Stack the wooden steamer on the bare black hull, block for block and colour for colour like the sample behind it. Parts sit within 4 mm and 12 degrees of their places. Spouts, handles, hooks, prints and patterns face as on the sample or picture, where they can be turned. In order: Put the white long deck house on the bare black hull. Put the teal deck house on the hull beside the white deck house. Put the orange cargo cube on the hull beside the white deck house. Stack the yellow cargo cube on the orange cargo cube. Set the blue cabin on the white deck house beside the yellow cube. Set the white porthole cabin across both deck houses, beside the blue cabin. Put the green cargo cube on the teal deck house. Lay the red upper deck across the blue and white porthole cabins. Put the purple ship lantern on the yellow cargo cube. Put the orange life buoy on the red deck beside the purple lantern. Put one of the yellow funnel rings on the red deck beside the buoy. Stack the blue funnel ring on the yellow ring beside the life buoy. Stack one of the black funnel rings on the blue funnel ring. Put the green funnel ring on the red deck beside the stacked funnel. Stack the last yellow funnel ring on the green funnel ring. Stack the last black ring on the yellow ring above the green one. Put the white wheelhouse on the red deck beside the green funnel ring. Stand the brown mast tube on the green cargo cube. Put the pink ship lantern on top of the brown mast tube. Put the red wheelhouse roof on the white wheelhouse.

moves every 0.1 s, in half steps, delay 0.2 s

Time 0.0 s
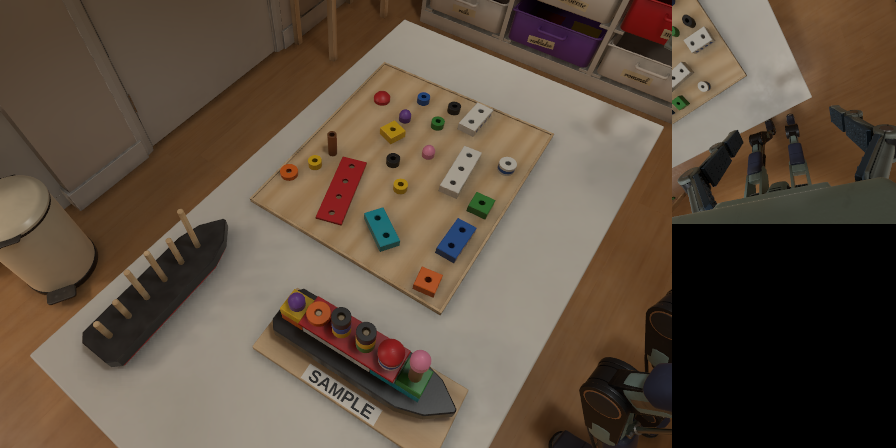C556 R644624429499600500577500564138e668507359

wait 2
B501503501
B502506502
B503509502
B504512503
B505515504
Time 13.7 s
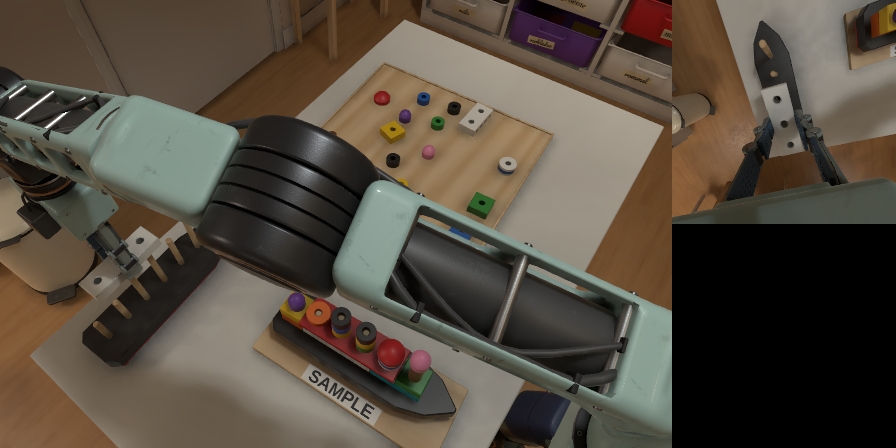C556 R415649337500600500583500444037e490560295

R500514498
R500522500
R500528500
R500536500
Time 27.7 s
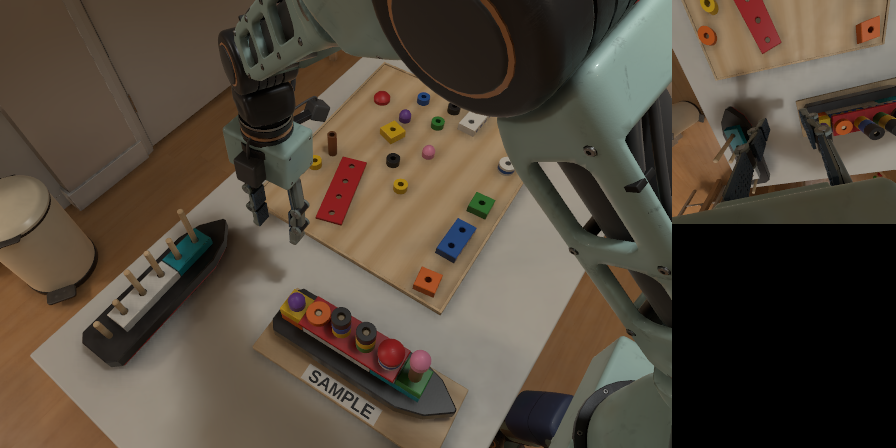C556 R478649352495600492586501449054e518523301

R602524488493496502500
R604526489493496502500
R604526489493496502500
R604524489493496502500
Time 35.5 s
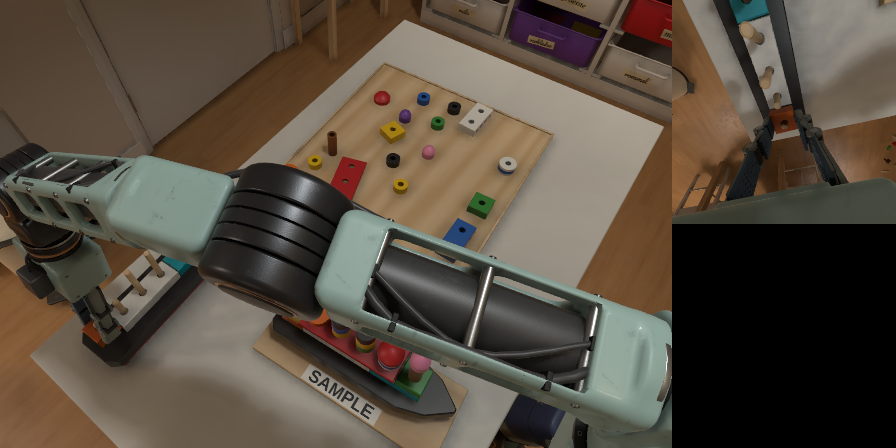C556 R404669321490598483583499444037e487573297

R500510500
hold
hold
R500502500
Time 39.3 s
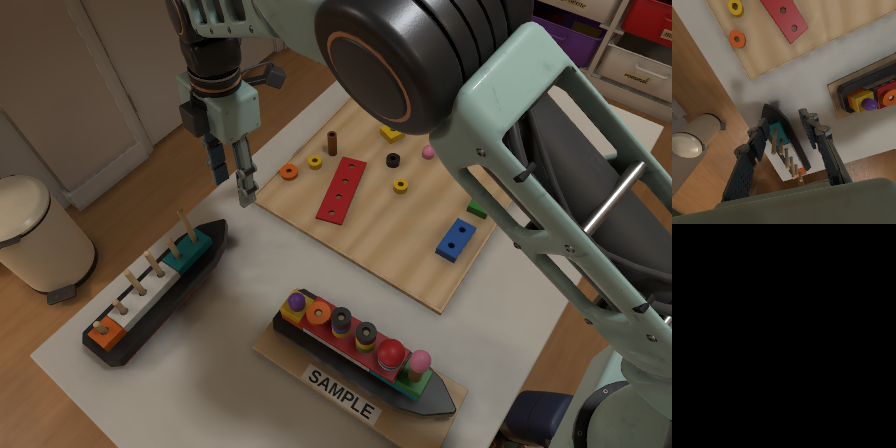C556 R461646375493599492571499429054e511540314

R575522572505508497500
R577520573503508497500
R575522570503508497500
R575522570503508497500
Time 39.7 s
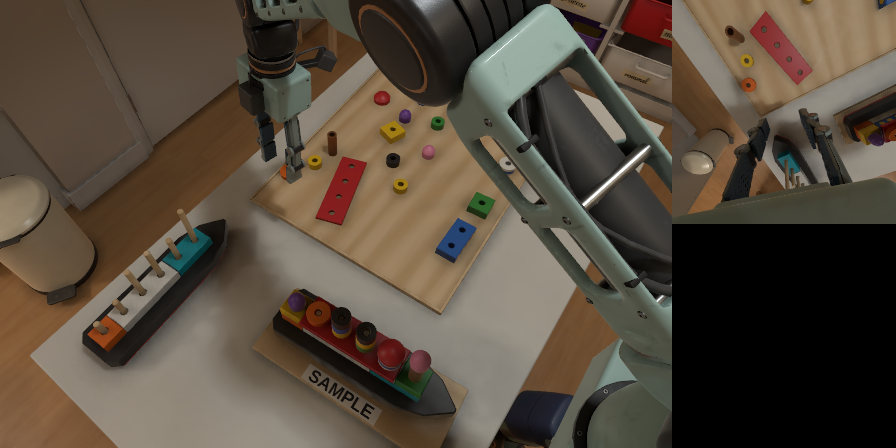C556 R477651391495600495566500425054e515542322

R575522570503508497500
R575522570503508497500
R575522570505508497500
R575520570505508497500
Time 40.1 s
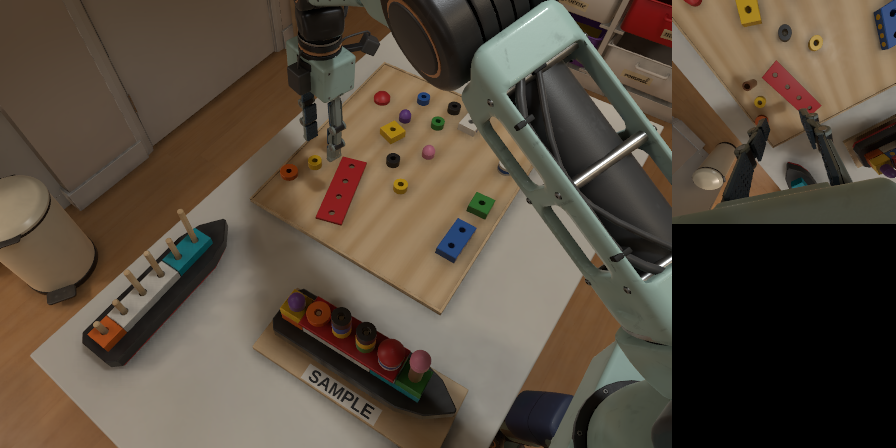C556 R494656406497600497562499421054e521549332

R575522570503508497500
R575522572503506497500
R575524570503506497500
R570528567
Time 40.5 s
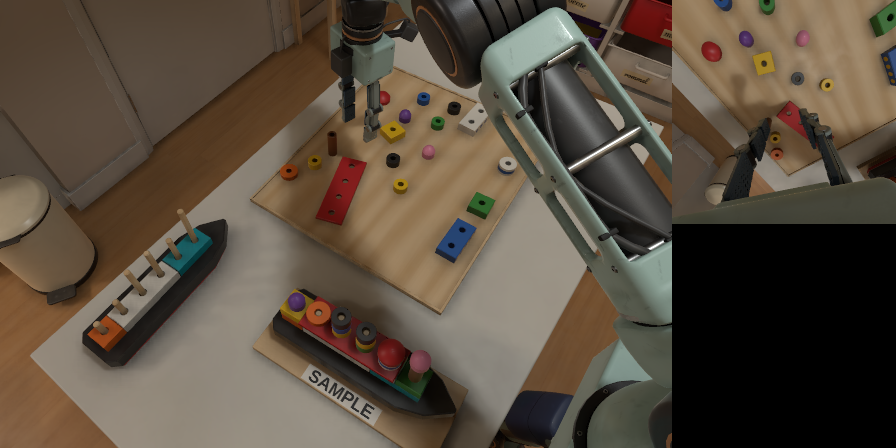C556 R509660420499600499558499418054e529558342

R556536555502502499500
R543542542
R525540523
R510530509
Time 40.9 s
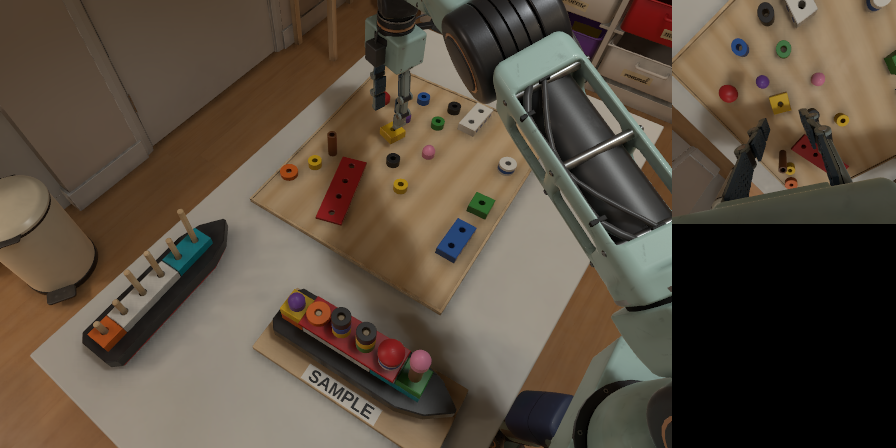C556 R522667432500600499556499417054e537572350

R501514502
hold
hold
R498502500
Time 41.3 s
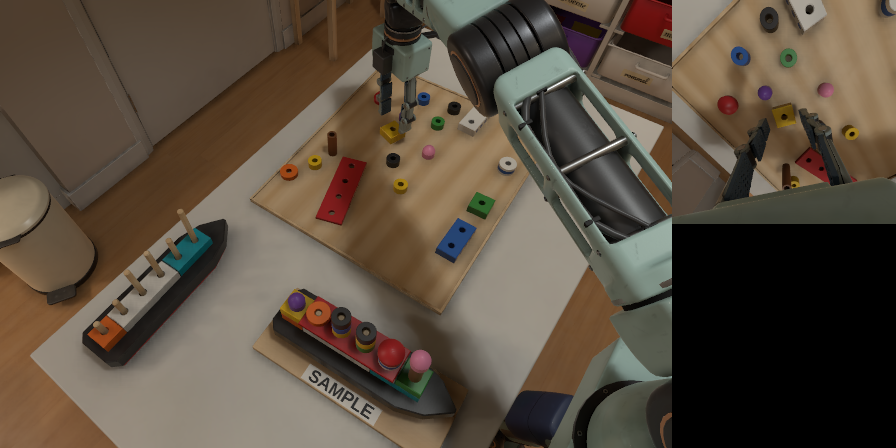C556 R523671434500600500556500417054e538575351

R498510500
R498522500
R500530498
R500534498
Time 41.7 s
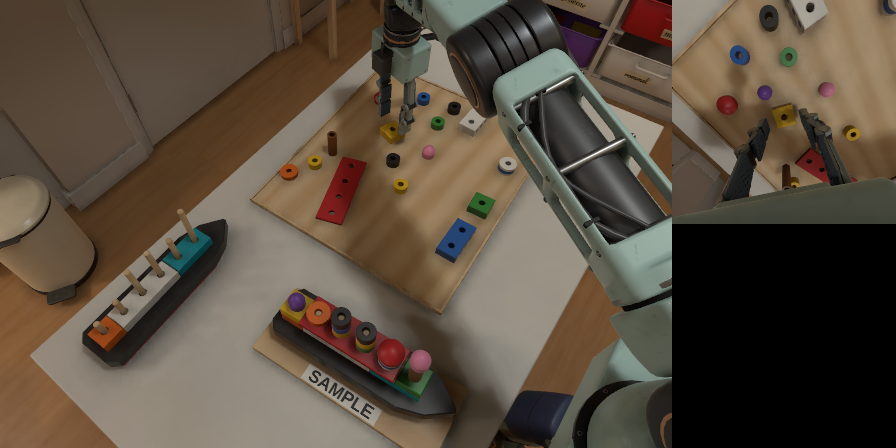C556 R523673433500600500556500417054e538577351

R500528500
R500522500
R500510502
hold
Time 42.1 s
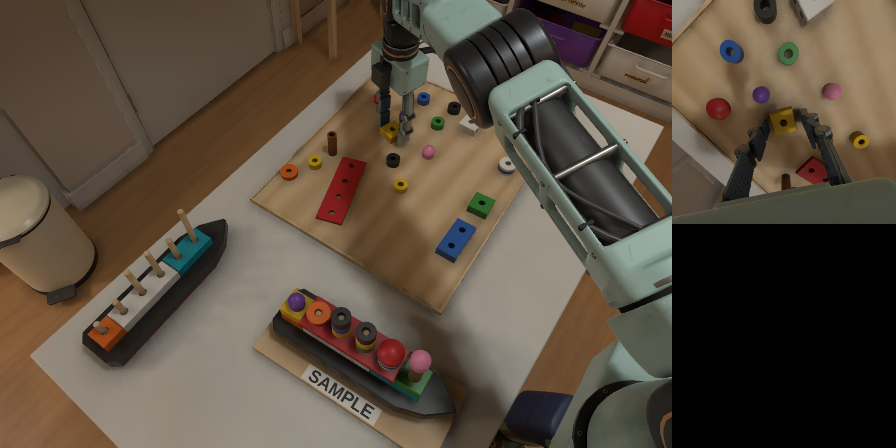C556 R523680433500600500556500417054e538581352

R500500500
hold
R500500500500500500470
hold
hold
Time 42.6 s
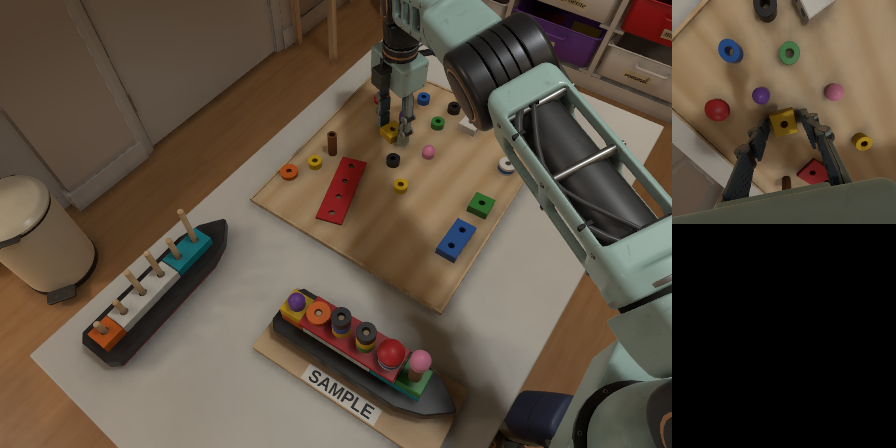C556 R523680433500600500556500417054e538581352

hold
hold
hold
R500498500
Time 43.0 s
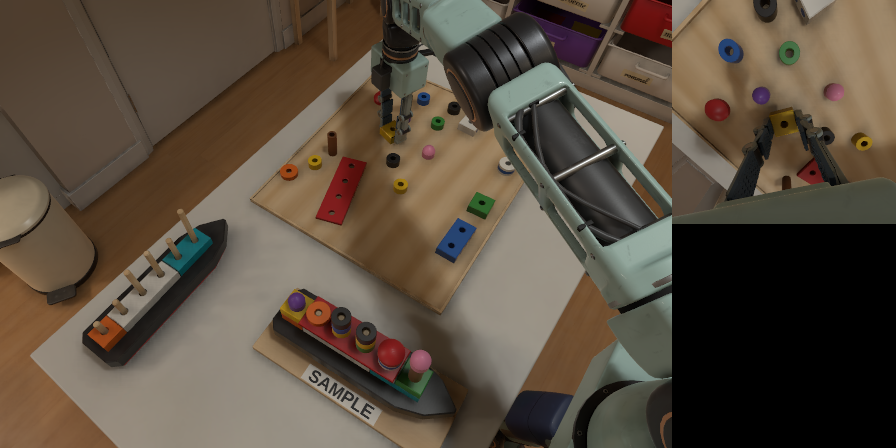C556 R523680433500600500556500417037e538581352

R500488500
R497472497
R486454488
R473440477
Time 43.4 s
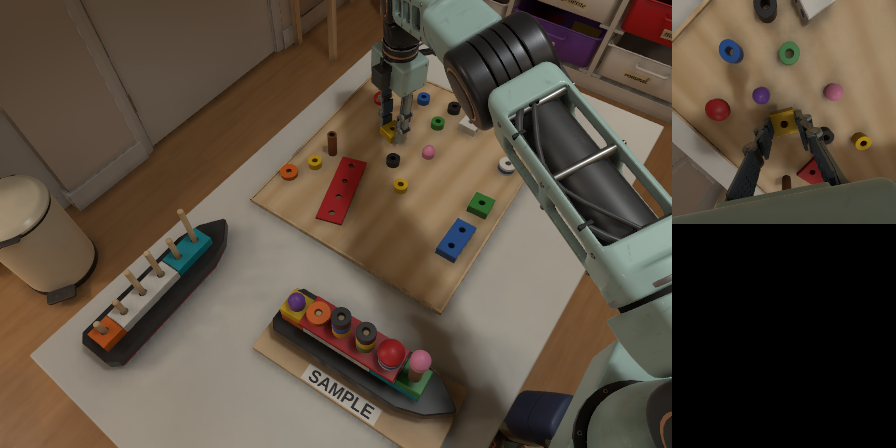C556 R523678433500600500556500417037e538579352

R457442458500498500500
R440448442498496500500e451428455
R428456433498494500500e447436450
R428464433498492500500
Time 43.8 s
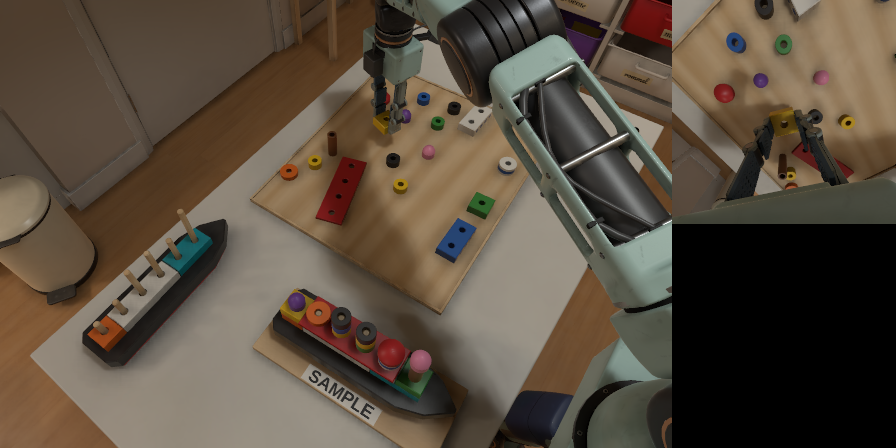C556 R514665425500600501557501418037e530563344

R429470431498492500500
R425470430500492500500
R425474430500492500500
R423474429498492500500
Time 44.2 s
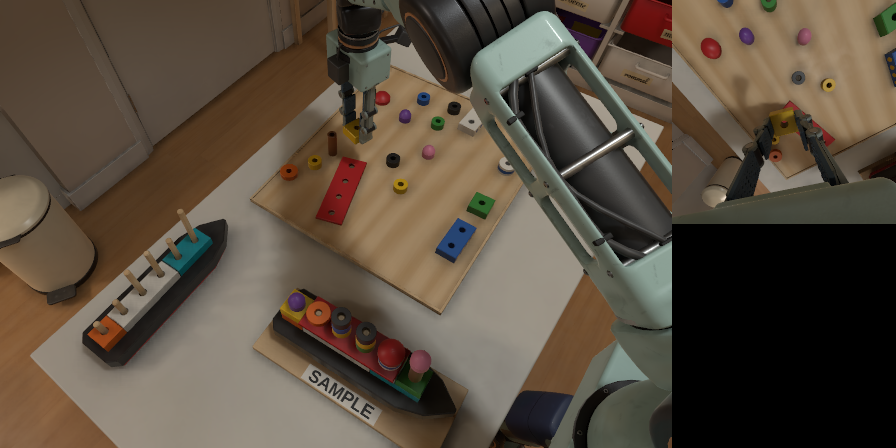C556 R500659411500600500561500421037e521551333

R425476430498492500500
R427476430498494500500
R427476430500494500500
R425476430500492500500
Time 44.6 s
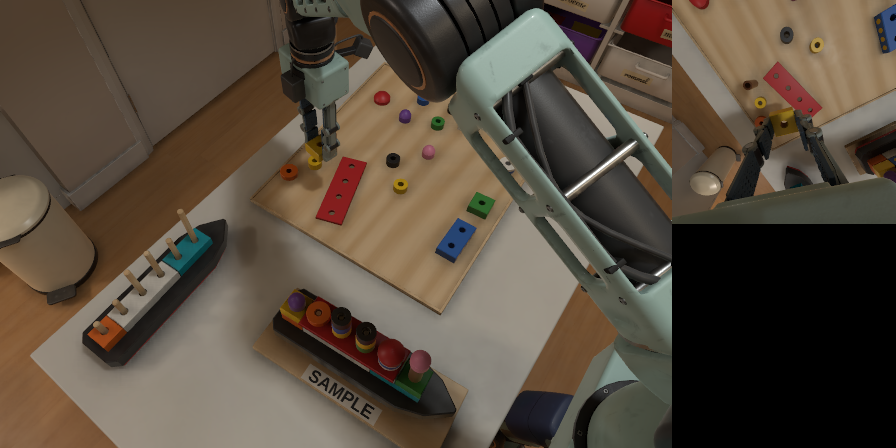C556 R483653395500600500566500425037e514544322

R423476429498492500500
R425474430498492500500
R426476432500492500500
R426478432500492502500
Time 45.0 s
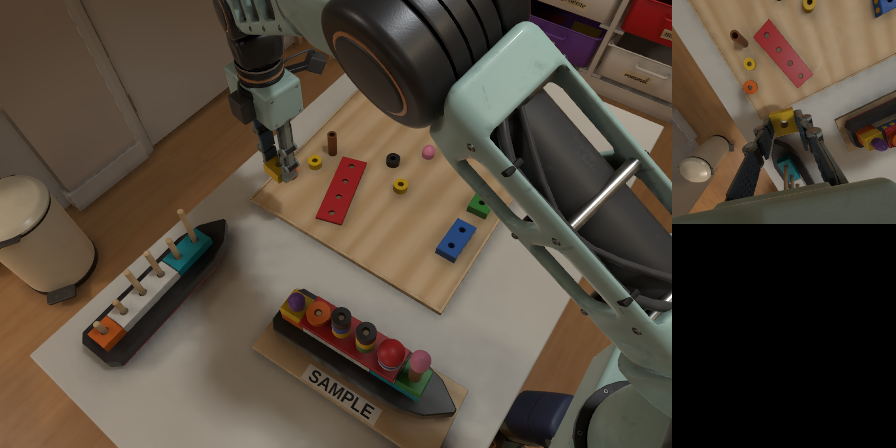C556 R466648380501600500570500429037e508540311

R425480430500492502500
R423482429500492500500
R423490429500492500500
R423496427498492500500
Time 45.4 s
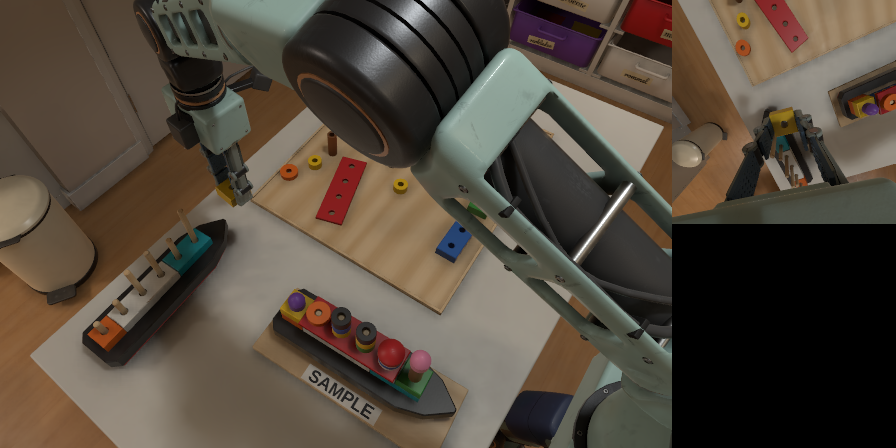C556 R450643364500600500574500433037e503540303

R423502427500494502500
R421506427500494502500
R423510429500492500500
R423514429500492500500
